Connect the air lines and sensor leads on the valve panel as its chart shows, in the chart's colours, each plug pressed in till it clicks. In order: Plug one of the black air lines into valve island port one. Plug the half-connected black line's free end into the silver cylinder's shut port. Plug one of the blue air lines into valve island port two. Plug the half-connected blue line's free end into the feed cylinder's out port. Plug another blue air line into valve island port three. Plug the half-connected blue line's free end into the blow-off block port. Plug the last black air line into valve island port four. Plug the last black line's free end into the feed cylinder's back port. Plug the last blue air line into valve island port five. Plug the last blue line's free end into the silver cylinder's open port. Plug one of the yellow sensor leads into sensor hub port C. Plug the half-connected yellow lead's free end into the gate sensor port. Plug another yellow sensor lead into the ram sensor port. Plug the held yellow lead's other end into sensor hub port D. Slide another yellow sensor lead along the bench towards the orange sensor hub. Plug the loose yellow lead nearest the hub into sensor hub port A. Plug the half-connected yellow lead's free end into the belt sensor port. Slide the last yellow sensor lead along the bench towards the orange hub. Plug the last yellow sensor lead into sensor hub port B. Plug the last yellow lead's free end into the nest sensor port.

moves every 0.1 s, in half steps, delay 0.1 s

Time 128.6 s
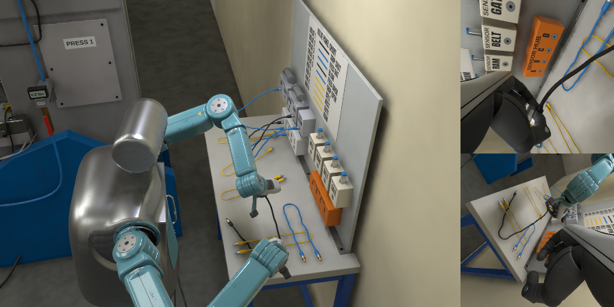C537 R532745446547588508484500599012t517528607i517566608m506543574e468714369 L522763539477580556407499463002t518466606i518442608m507456563e487696566

L553424464494564498500t501489494i502511493
L551426466494566498500t502487494i503512493
L551428468494566500500t502486493i503513492
L551428470494566500500t502485492i503515491
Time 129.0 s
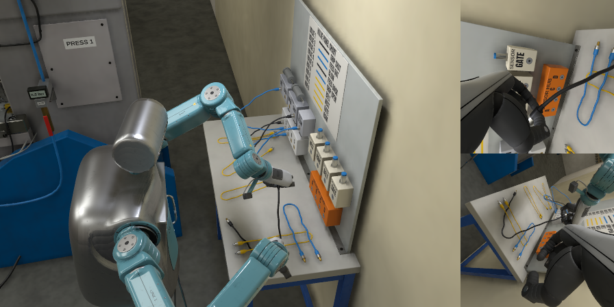C537 R532745446547588508484500599012t517528607i517566608m506543574e468714369 L535747532504582557400498509001t518465605i519443607m507455563e483688571

L545424478494564500500
L534416491494562500500t502484492i503516490
L518404513494558502500
L503396530496554504500
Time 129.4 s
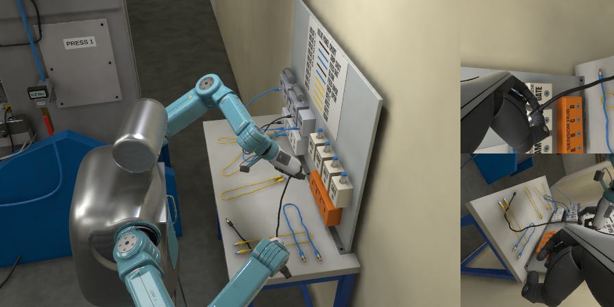C537 R532745446547588508484500599012t517528607i517566608m506543574e468714369 L544731527527584547414499552000t517464605i520443607m507455563e478686581

L495390538496552504500
L493388538496552504500e464494549
L493388540496552504500e473492531
L493388538498552504500
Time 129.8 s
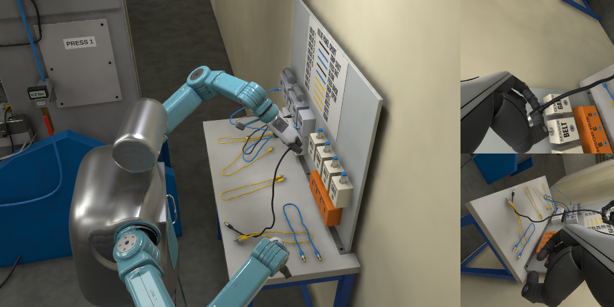C537 R532745446547588508484500599012t517528607i517566608m506543574e468714369 L543708534540586531439499580000t516464605i520444607m507455563e470684594

L493390532498554504500
L489392518498552504500
L481410479500544504500
L472432437500534502500
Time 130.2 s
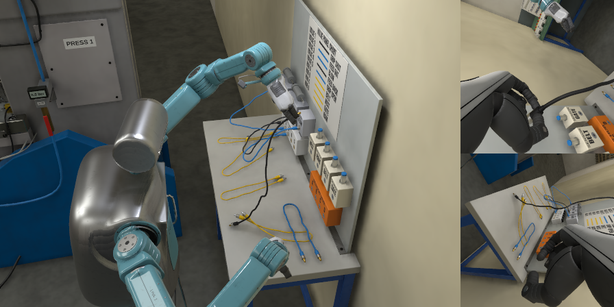C537 R532745446547588507484500599012t517528607i517566608m506543574e468714369 L542685539546588513472500596000t516464605i520444607m507455563e469683593

L470466405500520500500e508468446
L468490393t504488494i502512493
L468504391t504492496i501509495m500500499
L468506389500500500500t503494497i502507496
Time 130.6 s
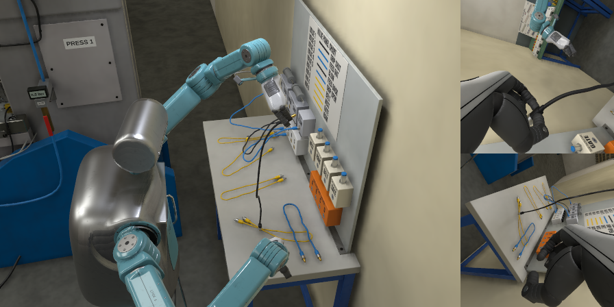C537 R532745446547588507484500599012t517528607i517566608m506543574e468714369 L535679519547588507485500599000t517464606i519443607m507455562e471677582

L468506387t502493497
L468504389e502478436
L472504401m500500501e498480440
L475504417t501490495e498484446
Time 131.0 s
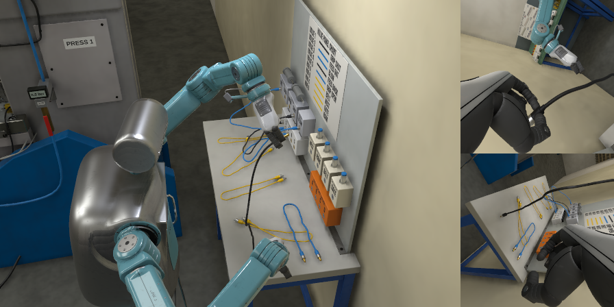C537 R532745446547588507484500599012t517528607i517566608m506543574e468714369 L528680496547588508485500599002t518466607i520444607m507455562e473673570

L486502451t501491496
L497500482
Li500507497
hold
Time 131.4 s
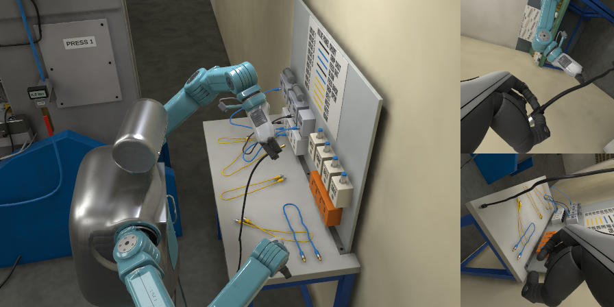C537 R532745446547588508484500599012t517528607i517566608m506543574e468714369 L526680487547588507484500599002t518466607i520444607m507455563e472671562

hold
hold
hold
hold
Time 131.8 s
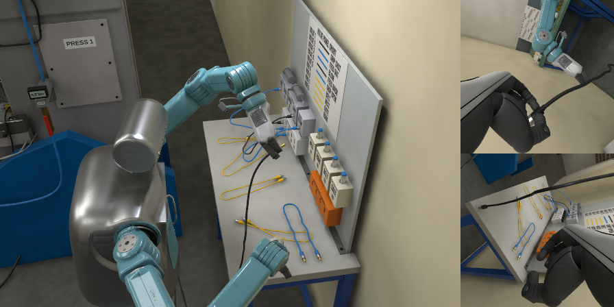C537 R532745446547588508484500599012t517528607i517566608m506543574e468714369 L526680487547588507485500599001t518465606i519443607m507455563e472671562

hold
hold
hold
hold
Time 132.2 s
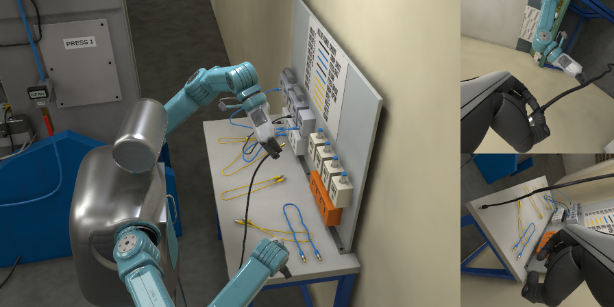C537 R532745446547588508484500599012t517528607i517566608m506543574e468714369 L526680487547588507485500599000t518465606i519444607m507455563e472671562

hold
hold
hold
hold
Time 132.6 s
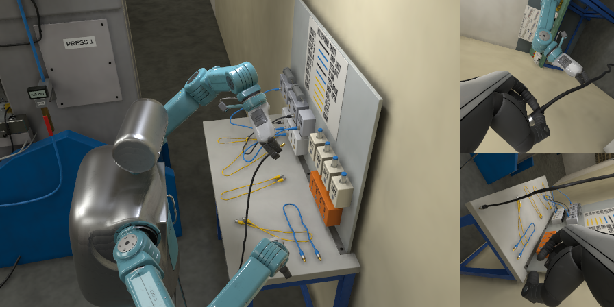C537 R532745446547588508484500599012t517528607i517566608m506543574e468714369 L526680487547588507485500599000t518465606i519444607m507455563e472671562

hold
hold
hold
hold
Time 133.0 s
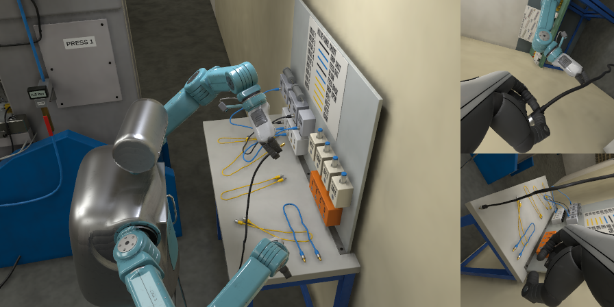C537 R532745446547588508484500599012t517528607i517566608m506543574e468714369 L526680487547588507485500599000t518465606i519444607m507455563e472671562

hold
hold
hold
hold
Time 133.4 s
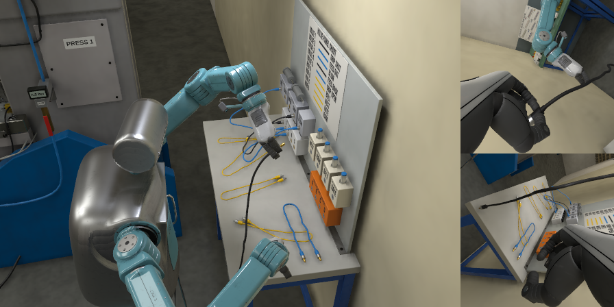C537 R532745446547588508484500599012t517528607i517566608m506543574e468714369 L526680487547588507485500599000t518464606i519444607m507455563e472671562

hold
Lt501492496i502508496
hold
hold
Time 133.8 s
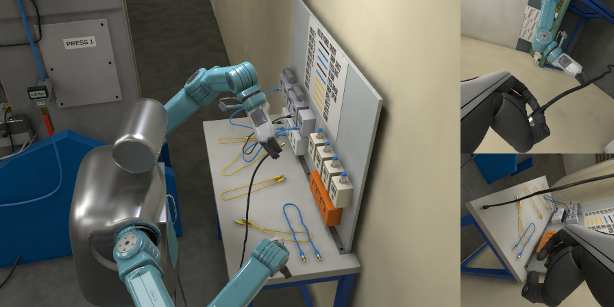C537 R532745446547588508484500599012t517528607i517566608m506543574e468714369 L526680487547588507485500599000t518464606i519444607m507455563e472671562

hold
hold
hold
hold
